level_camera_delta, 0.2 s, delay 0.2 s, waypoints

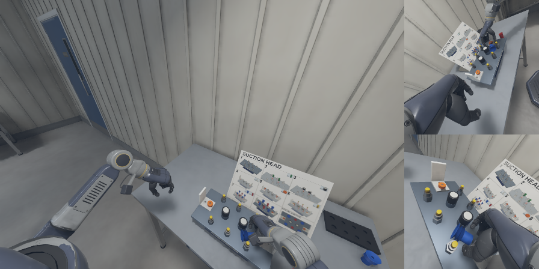R 210 652 251, -17 99 1, 4 0 100, 26, tips 15 18 124, 15 75 125, 7 43 74, -10 40 66, -22 39 60. L -165 524 356, 0 100 0, -96 0 -27, 22, tips 15 -21 124, 15 -73 125, 6 -43 74, -10 -40 66, -21 -39 60. Base. Camera 766, 0 54 84, 100 0 0

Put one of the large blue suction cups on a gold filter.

R500516500500501500501t500500500m500500500r500500499l500500500 L501500500500500500499t500500500i500500500m500500500r500500500l500500500 B500500500
